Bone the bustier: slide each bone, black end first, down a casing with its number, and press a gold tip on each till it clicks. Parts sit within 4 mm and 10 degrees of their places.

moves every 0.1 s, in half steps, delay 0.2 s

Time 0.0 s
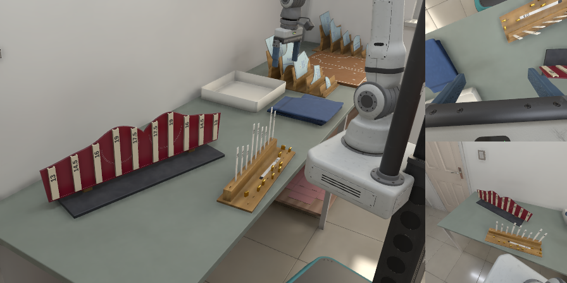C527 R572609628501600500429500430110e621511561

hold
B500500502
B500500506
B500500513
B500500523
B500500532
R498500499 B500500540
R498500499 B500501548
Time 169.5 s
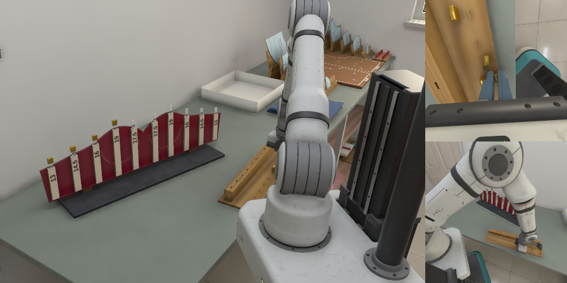C527 R567686565500600500585500447006e561548518

R469416491500502500500
R440428485500504500500
R414446480500506500500
R401458475500506500500
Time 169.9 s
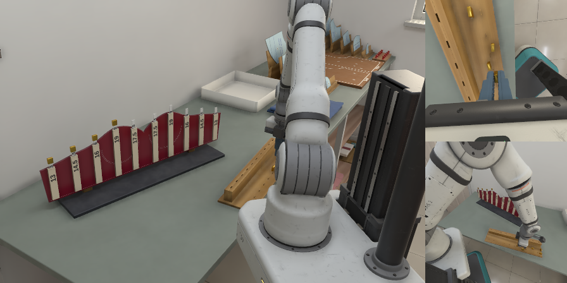C527 R563670564500600500584500446006e559539510

R400460477499506502500
R403460476499506502500
R403460476499506502500
R401460475500506500500
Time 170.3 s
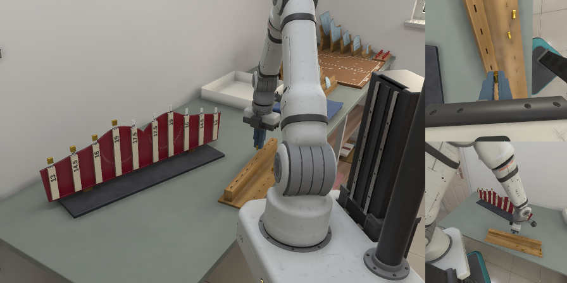C527 R542661559500600500582500442006e548531502

R401460475500508500500
R401460475499506502500
R403460476497506501500
R403458476497506501500
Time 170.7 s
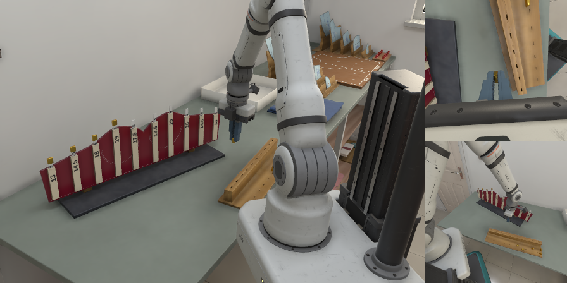C527 R521652554501600501578500438006e539526493

R402458477499506502500
R401460475499506502500
R401460475499506502500
R403460476500506500500
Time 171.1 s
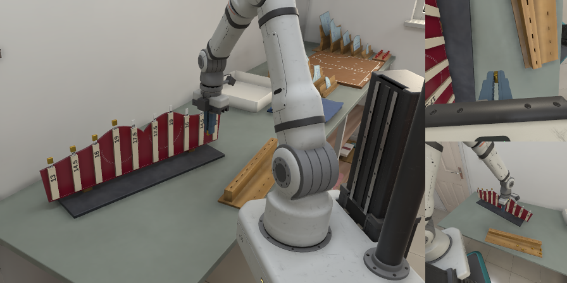C527 R501644549500600500576500435006e531524487

R402460477500506500500
R402460477499508502500
R402460477499508502500
R401462479499506502500
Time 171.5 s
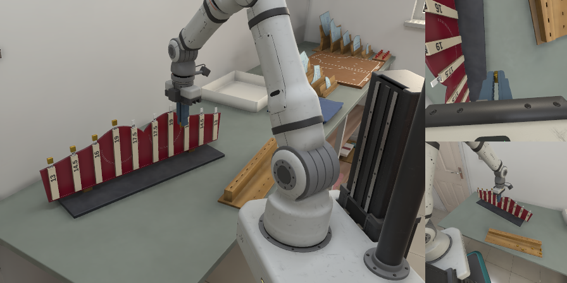C527 R480635544501600500573500431006e524524482

R401466486500506500500
R410474502500506500500
R422482517499506502500
R439492527499504502500
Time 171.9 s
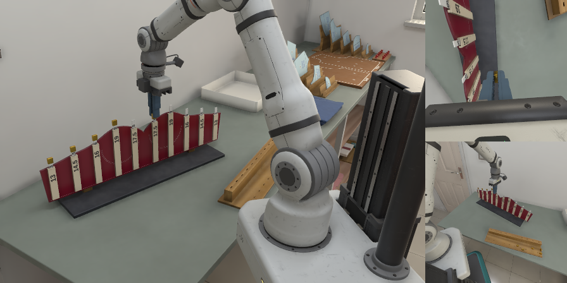C527 R459627540501600500569500427006e516526480

R458500529
R478502520500502500500
hold
R500498500
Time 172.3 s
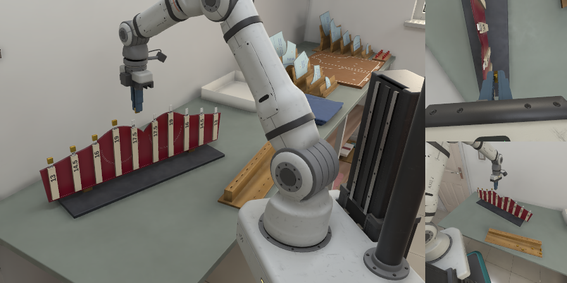C527 R447626546500600500567500426006e508532484

hold
R497502501
R492510512
R484520522
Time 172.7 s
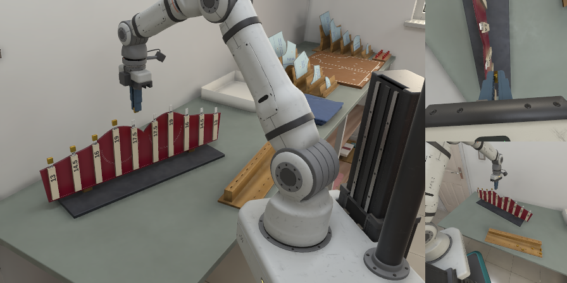C527 R447626546500600500566500425006e507533485

R482528521
R486530514
R494526506
R499524504
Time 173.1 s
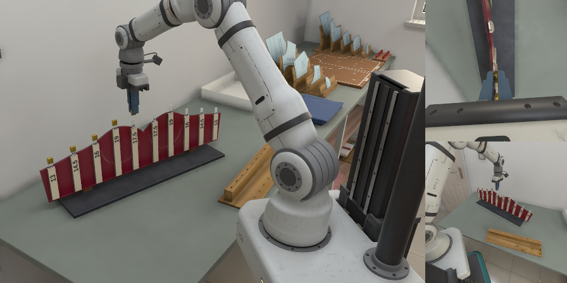C527 R444630550500600500566500425006e504536488

R502522501
R501518498
R500508500
R500504500
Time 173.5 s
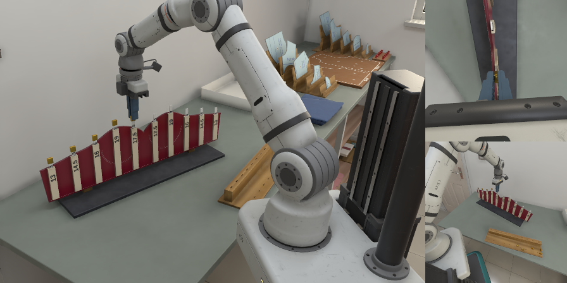C527 R443635550500600500566500425006e502539490

hold
hold
R501512498
R501520498
R500524500
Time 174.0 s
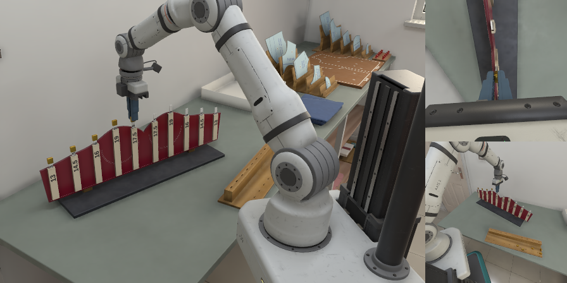C527 R443636550500600500566500425006e502539490

R502526501
R500520500
R501520498
hold
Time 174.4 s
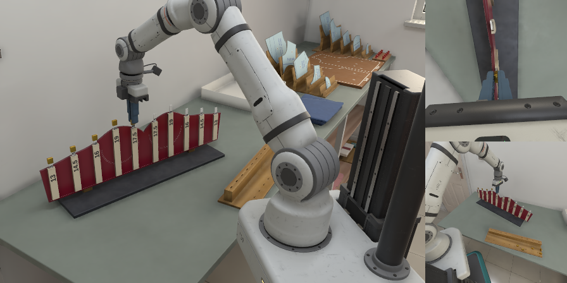C527 R443638550500600501566501425006e502540491

hold
R501514498498500499510
R501510498498500499509
R500508500
R500502500
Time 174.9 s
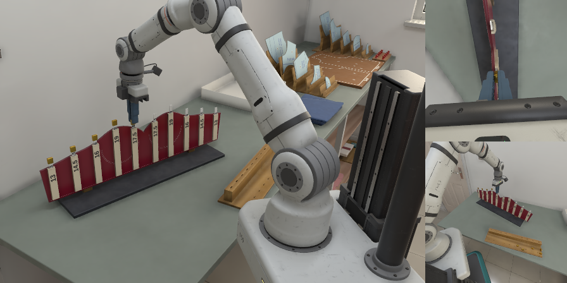C527 R443638550500600501566501425006e502540491

hold
R501494498
R500496500
R500492500500498500509
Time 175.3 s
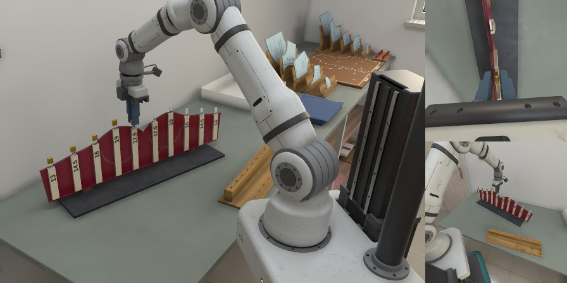C527 R443639550500600500566500425015e502540491

R500472500
R506456502
R536466507500498500500
R571490510500496500500
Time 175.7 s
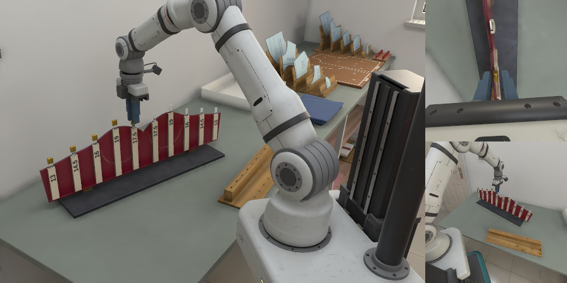C527 R443636550500600500567500426023e502539490

R593514514500494500500
R599528514500492500500
R601534515501492498500
R600534517501494498500
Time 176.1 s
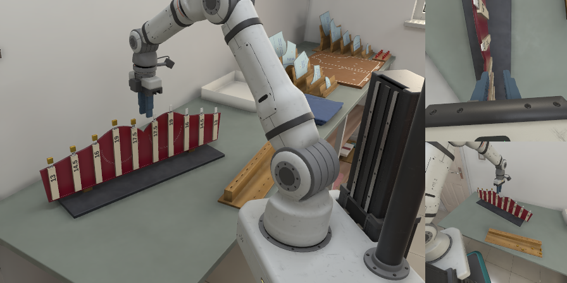C527 R456633552500600500569500428024e510534489

R601536515500494500500
R601536515500492500500
R603536516501492498500
R603534516501492498500
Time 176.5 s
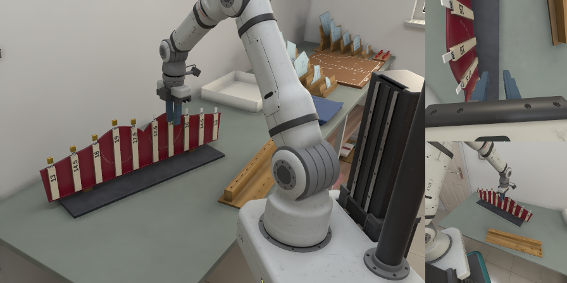C527 R477641555500600500573500431024e519530491

R601534515500492500500
R601534515500494500500
R601536515501494498500
R601536515501492498500
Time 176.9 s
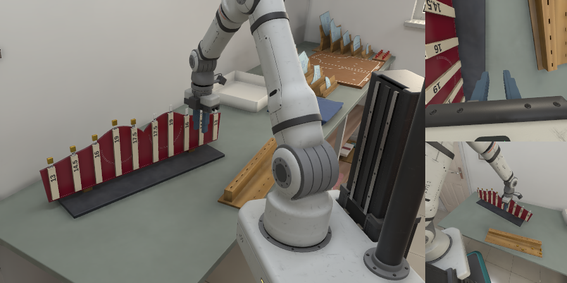C527 R499648558499600500577500436024e528529494

R601536515501492498500
R601536515501494498500
R601536515500494500500
R601534515500492500500
